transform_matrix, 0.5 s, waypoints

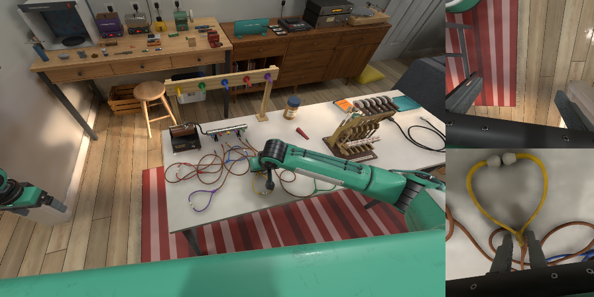R 523 -198 19, 30 2 -95, -6 100 1, 22. L 406 562 76, 0 0 -100, 0 100 0, 110. Base. Head -6 52. Camera 129 -6 691, 61 -6 -79, -10 -99 0
right matrix: -0.952 -0.059 0.300 0.523 -0.055 0.998 0.023 -0.198 -0.301 0.005 -0.954 0.019; gripper: 0.022
left matrix: -1.000 0.000 -0.002 0.406 0.000 1.000 -0.002 0.562 0.002 -0.002 -1.000 0.076; gripper: 0.110
base: 0.000 0.000 0.000
head: -0.100 0.906

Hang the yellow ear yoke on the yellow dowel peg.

right matrix: -0.958 -0.059 0.282 0.524 -0.055 0.998 0.023 -0.198 -0.283 0.006 -0.959 0.033; gripper: 0.000
left matrix: -1.000 0.000 -0.001 0.406 0.000 1.000 -0.001 0.562 0.001 -0.001 -1.000 0.076
head: -0.098 0.908
